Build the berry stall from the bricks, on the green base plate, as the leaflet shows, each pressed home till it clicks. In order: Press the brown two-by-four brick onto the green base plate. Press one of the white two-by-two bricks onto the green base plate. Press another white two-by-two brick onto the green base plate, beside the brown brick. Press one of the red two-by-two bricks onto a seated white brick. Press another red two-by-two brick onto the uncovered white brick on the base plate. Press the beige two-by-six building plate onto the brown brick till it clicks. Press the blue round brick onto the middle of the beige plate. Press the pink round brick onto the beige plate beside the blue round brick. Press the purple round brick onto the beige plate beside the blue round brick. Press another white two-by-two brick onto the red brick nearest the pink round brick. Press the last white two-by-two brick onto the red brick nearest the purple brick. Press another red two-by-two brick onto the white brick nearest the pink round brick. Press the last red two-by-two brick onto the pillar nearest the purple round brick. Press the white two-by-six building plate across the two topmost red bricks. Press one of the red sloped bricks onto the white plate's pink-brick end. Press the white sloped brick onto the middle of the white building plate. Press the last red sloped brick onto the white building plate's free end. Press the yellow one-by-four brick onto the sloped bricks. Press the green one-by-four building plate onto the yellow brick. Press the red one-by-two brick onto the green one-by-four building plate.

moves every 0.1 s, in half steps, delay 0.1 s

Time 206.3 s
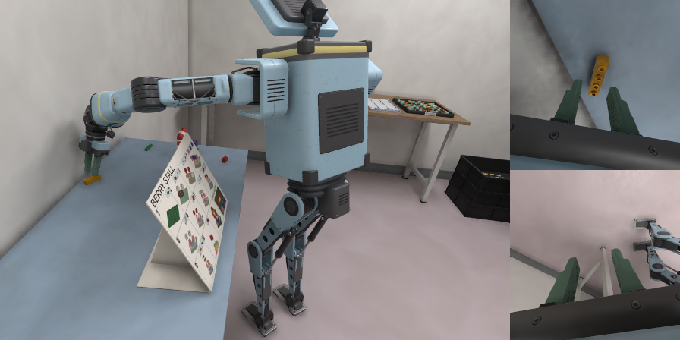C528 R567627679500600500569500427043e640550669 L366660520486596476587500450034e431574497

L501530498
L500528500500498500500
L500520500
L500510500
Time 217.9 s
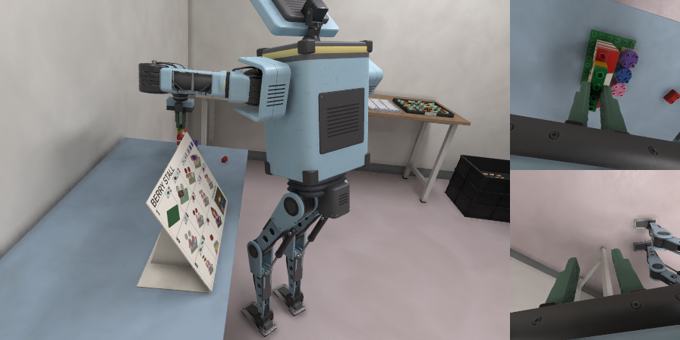C528 R568627679500600500569500427043e640549669 L435637595499600500600501498014e429566521

hold
L500508500
L500502500498500499513
L500500500
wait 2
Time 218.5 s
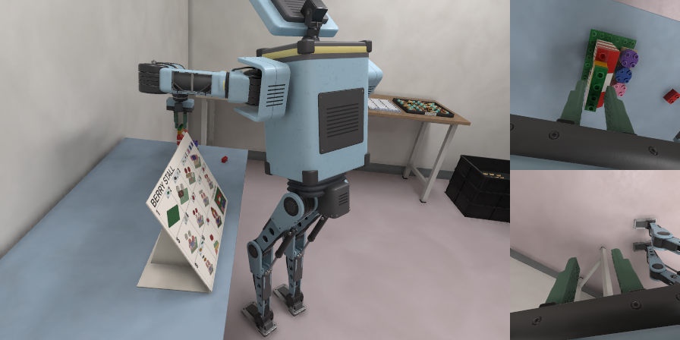C528 R567627679500600500569500427043e640550669 L435637595500600499600500498027e429566522

L501496498
L500486500
L503472499
L522460496500504500500
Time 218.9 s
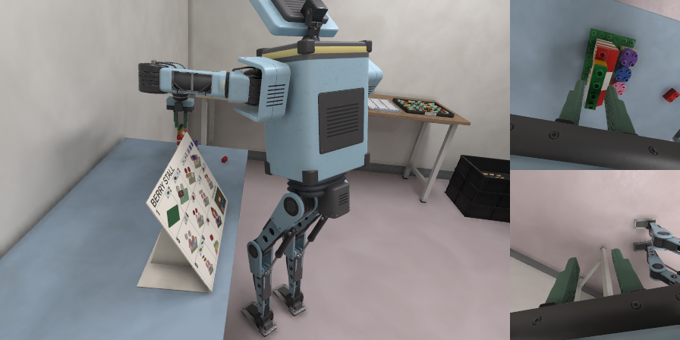C528 R567627679500600500569500427043e640549669 L435635595500600499600500498027e429565521

L547460488500508500506
L572480484500512500500e498486492
L588506478500516500500e500494500
L594526477500518500500
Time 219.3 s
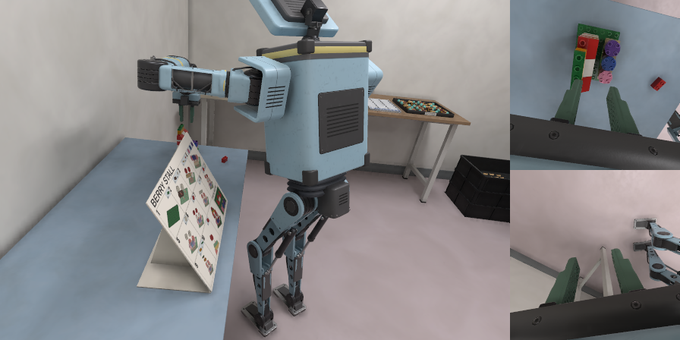C528 R567627679500600500569500427043e640550669 L447629593499600500600501491033e429563520

L592536479500518500500
L590548479499518497500
L586554481499518497500
L581562481500516500500
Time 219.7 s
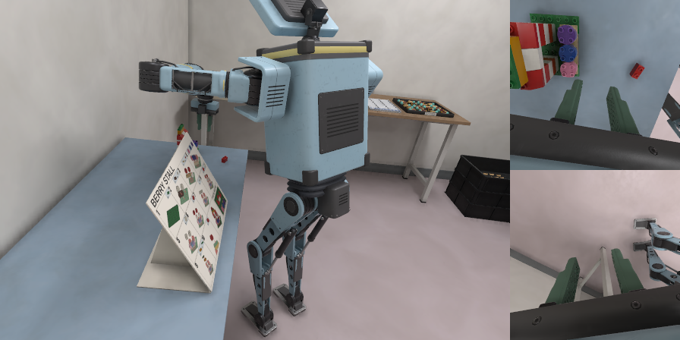C528 R567627679500600500569500427043e640550669 L467638588500600500597500477033e429568525

L576566482500516500500e508534542
L566568485501518498500e509536540
L554566489501518498500e511540534
L536558491500514500500e510536524
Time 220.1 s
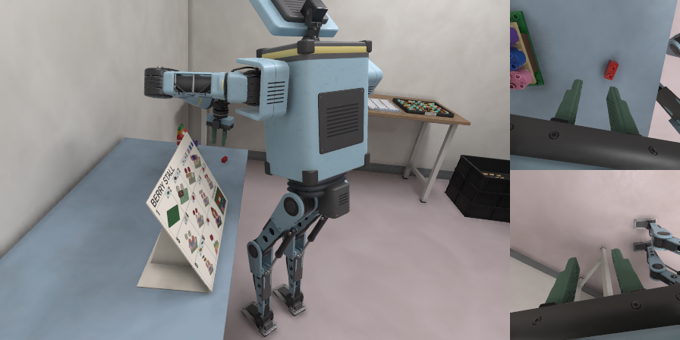C528 R567627679500600500569500427043e640550669 L482652584500600500594500465033e431576534

L518544495500512500500
L507526497
hold
L500500500
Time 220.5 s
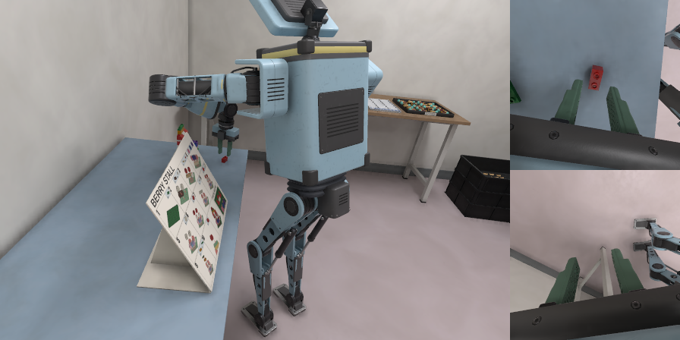C528 R567627679500600500569500427043e640550669 L486660583500600500591500458033e433580535

hold
L500502500
L501514503500498500500
L503526507500496500500
L501530506500496500500
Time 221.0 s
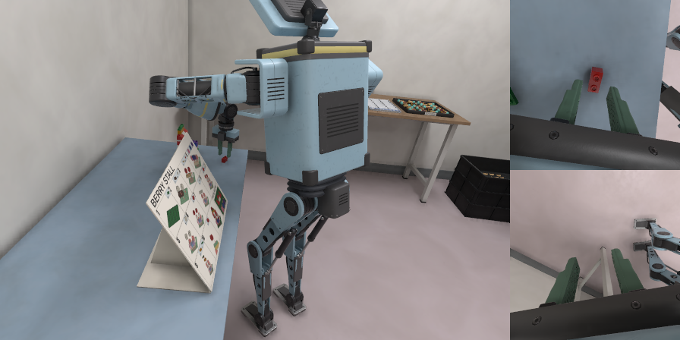C528 R567627679500600500569500427043e640550669 L486663584500600500592500460033e433582536

L501528503
L500518500
L501510498
L500504500
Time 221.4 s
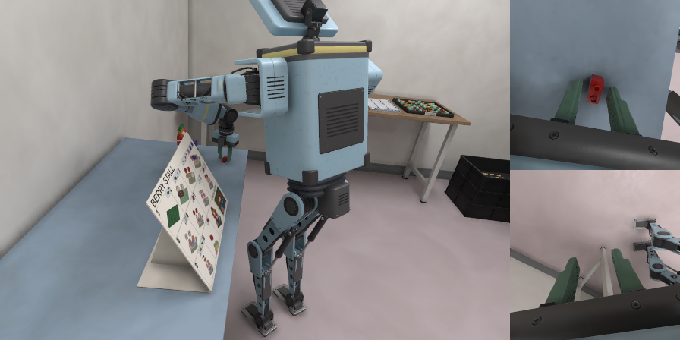C528 R567627679500600500569500427043e640550669 L486667584500600500592500461033e434584537

hold
hold
L500500500500500500466
hold
hold
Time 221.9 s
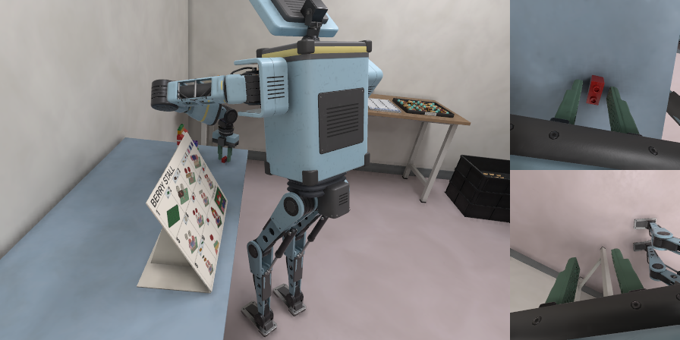C528 R567627679500600500569500427043e640550669 L486668584500600500592500461024e434584537

hold
hold
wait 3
L500488500
L497474501
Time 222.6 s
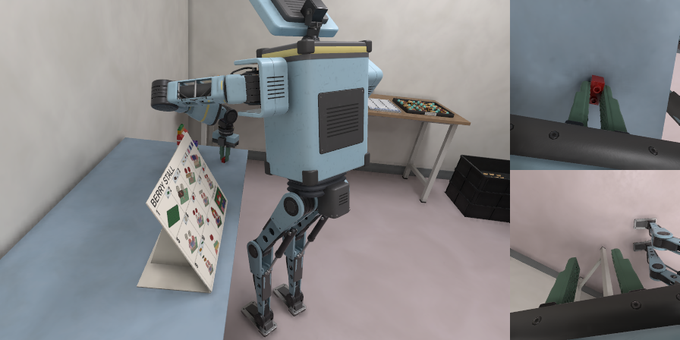C528 R567627679500600500569500427043e640550669 L486667584500600500592500461014e434584537

L486454503500496500500
L469438506500492500500e488456479
L449432511500488500500
L431434516500484500500
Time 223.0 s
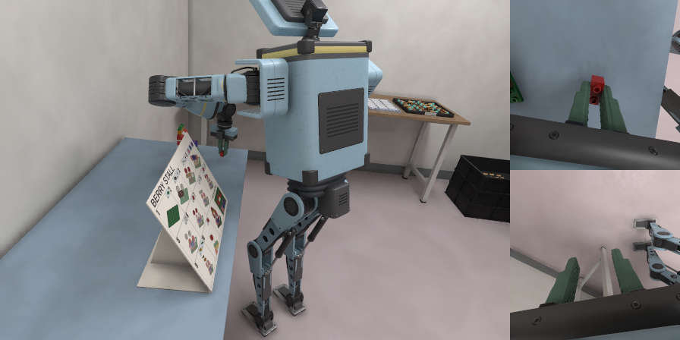C528 R567627679500600500569500427043e640549669 L482656585500600501593500464014e431576532

L421442516498484499500
L415444517500484500500
L414446519500484500500
L416444520500484500500
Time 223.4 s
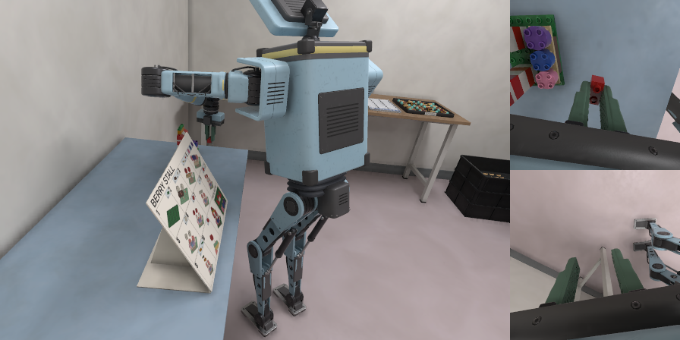C528 R567627679500600500569500427043e640549669 L464643589500600500597500476014e429568523

L417444518499484502500
L417448518499484502500e499472487
L417454518500484500500e500476493
L423466517500484500500e499484497
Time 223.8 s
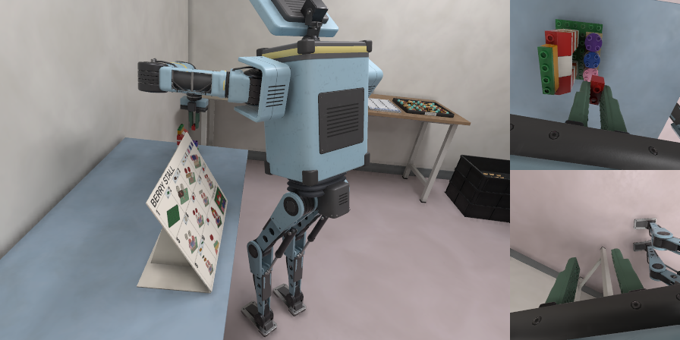C528 R567627679500600500569500427043e640549669 L446631593500600500599500488014e429563520

L444494510499486502500
L465516508501490503500
L483516503502494501500
hold
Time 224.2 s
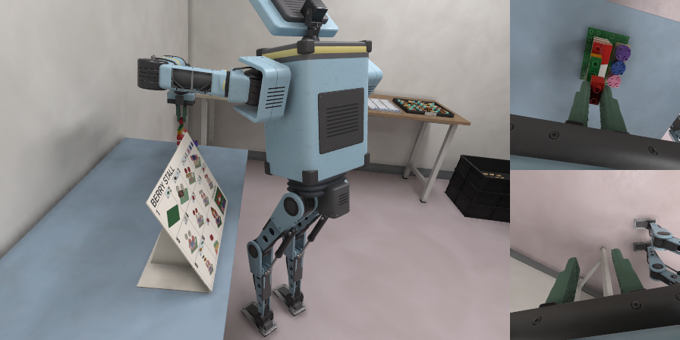C528 R567627679500600500569500427043e640550669 L435631595500600500600500497014e429563520

hold
hold
L501506503
L501510503
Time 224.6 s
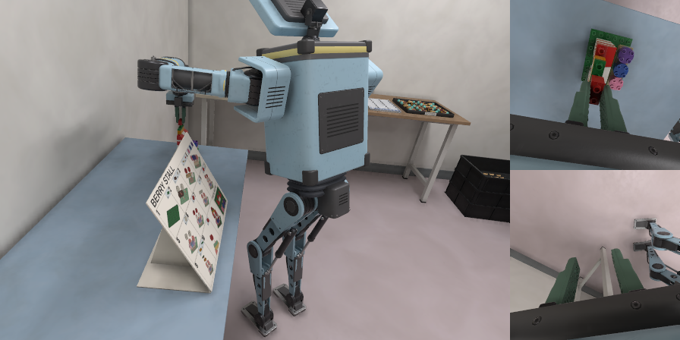C528 R567627679500600500569500427043e640550669 L435631595500600500600500498014e429563520

L500512500
L500512500
L500514500
L500514500
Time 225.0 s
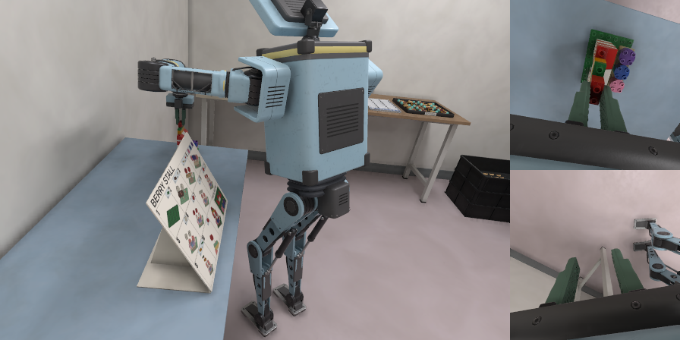C528 R567627679500600500569500427043e640550669 L435634595500600500600500498014e429564521

L500518500
L500520500
hold
hold
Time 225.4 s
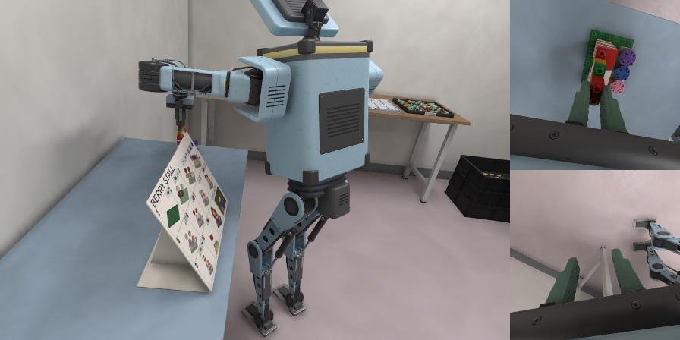C528 R568627679500600500569500427043e640549669 L435634595500600500600500498014e429565521

hold
hold
L500510500
L500502500498500499513
L500500500
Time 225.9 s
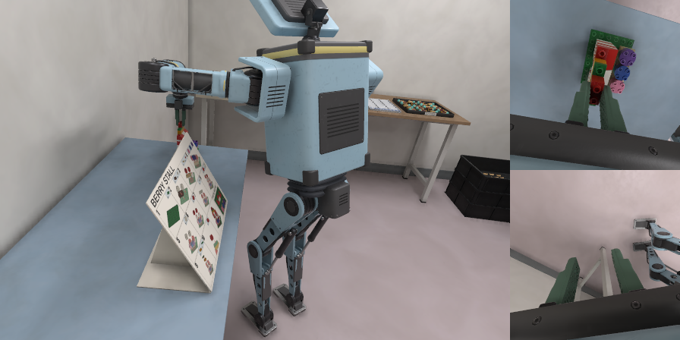C528 R567627679500600500569500427043e640550669 L435634595500600500600500498015e429565521

hold
hold
L502494501
L502478501
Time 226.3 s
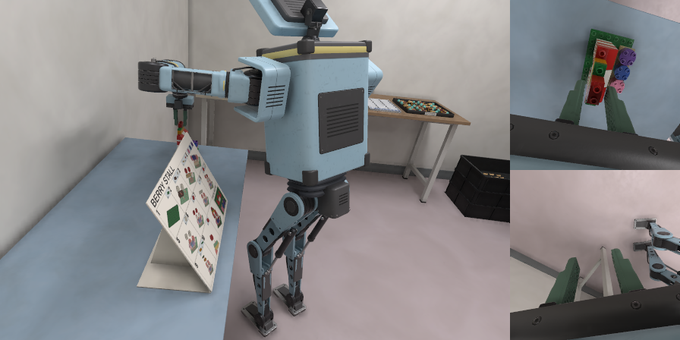C528 R567627679500600500569500427043e640550669 L435634595500600500600500498027e429565521

L502460497
L516458477
L536464454500500500540e499482458
L549462439500500500540e501482445
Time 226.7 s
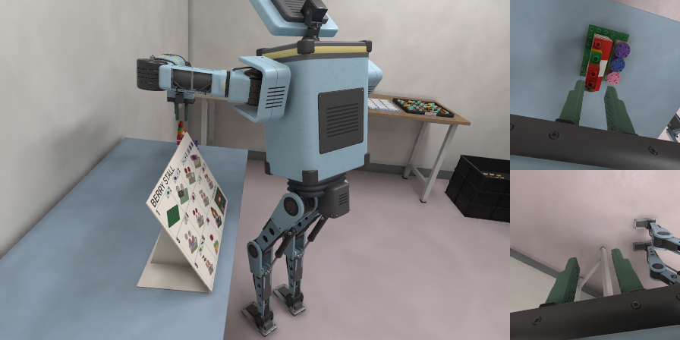C528 R567627679500600500569500427043e640550669 L439625591500600500600500498027e429561516

L552460434500500500540e504486442
L551460436500500500539e505490443
L546466440e507494451
L537472453e507494461
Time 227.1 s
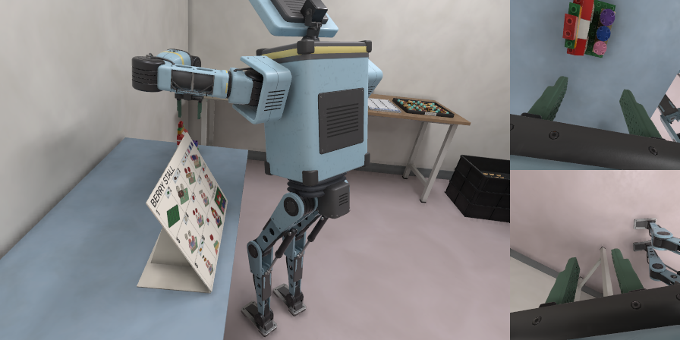C528 R567627679500600500569500427043e640550669 L450617577500600500600500498080e430559503

L528480466
L515490481
hold
hold
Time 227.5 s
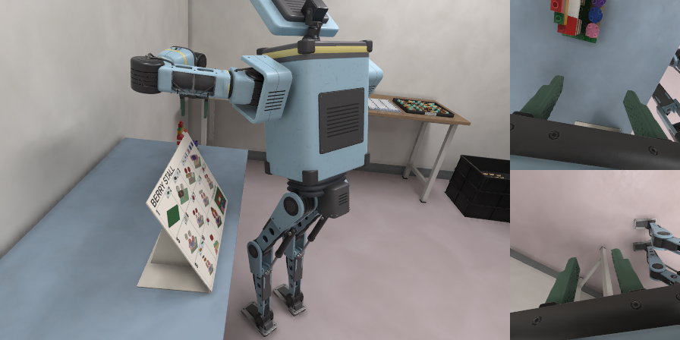C528 R567627679500600500569500427043e640549669 L454614572500600500600500498080e431558499

hold
hold
hold
hold
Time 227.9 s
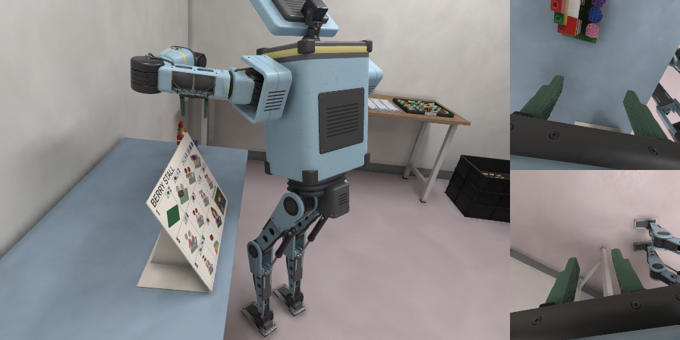C528 R567627679500600500569500427043e640549669 L454614572500600500600500498080e431558499

hold
hold
hold
hold
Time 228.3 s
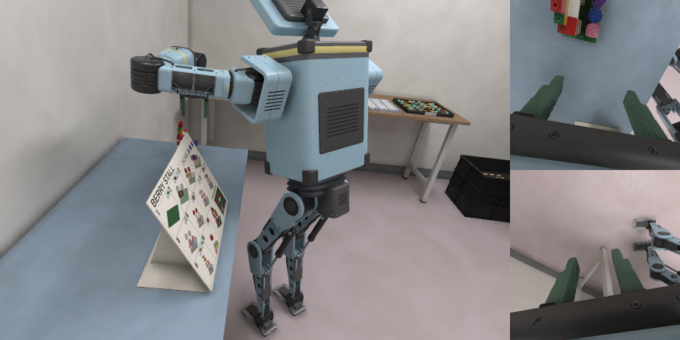C528 R567627679500600500569500427043e640549669 L454614572500600500600500498080e431558499

done
